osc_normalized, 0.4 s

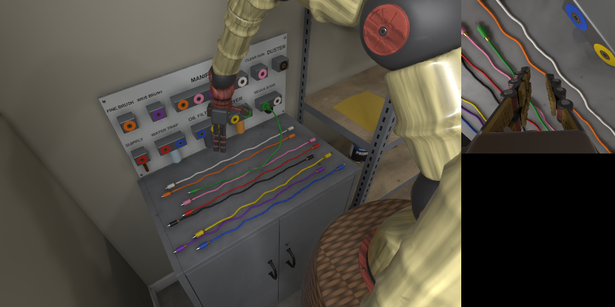R 691 143 130, 5 15 -99, 86 -52 -3, 23. Base. Camera -45 309 781, 71 -19 -68, -36 -93 -11

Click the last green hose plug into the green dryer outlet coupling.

[-0.174, 0.504, -0.113, 0.005, 0.019, 0.435, 0.65, 0.000, 0.000, 0.000]
